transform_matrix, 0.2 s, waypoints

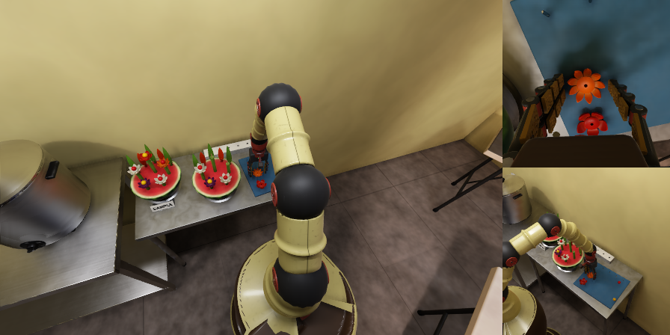R 550 -290 38, 0 0 -100, -48 -88 0, 71. Camera 38 143 982, 47 -36 -80, -60 -80 0
matrix: 0.878 -0.478 0.004 0.550 -0.478 -0.878 -0.003 -0.290 0.005 0.001 -1.000 0.038; gripper: 0.071

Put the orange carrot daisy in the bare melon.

matrix: 0.882 -0.470 0.005 0.550 -0.470 -0.882 -0.003 -0.290 0.006 0.001 -1.000 0.038; gripper: 0.054
